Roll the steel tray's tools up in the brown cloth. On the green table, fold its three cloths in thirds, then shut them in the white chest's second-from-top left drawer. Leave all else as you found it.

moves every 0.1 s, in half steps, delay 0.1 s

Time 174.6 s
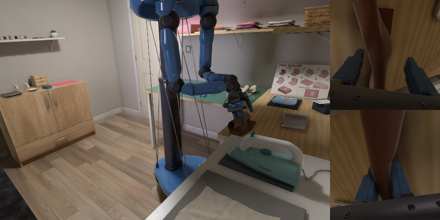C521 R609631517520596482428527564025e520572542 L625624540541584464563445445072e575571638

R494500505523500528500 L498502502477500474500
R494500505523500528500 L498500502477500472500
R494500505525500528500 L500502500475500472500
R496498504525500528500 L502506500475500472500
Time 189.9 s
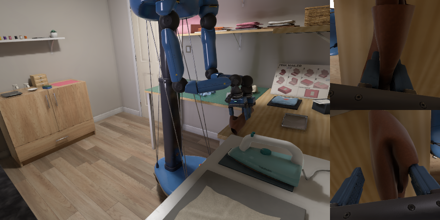C521 R607624519513599489426517565078e522571541 L626631539509599493574488434021e585572615

R502532498
R502526498
R502514498500500500500
hold
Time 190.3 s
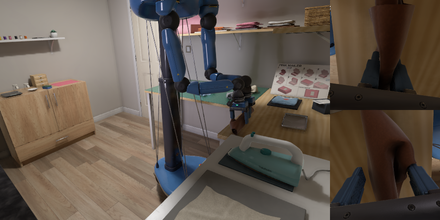C521 R608630518511599491426514565074e524571541 L627631539511599491574486434021e584572616

hold
hold
hold
hold
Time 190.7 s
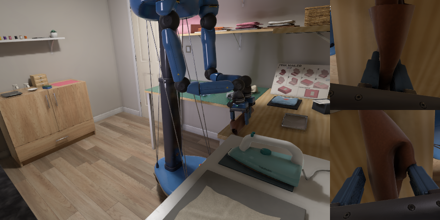C521 R608631518511599491426514565074e524571541 L627631539510599491574486434021e584572616

hold
hold
hold
R496490502500500500507
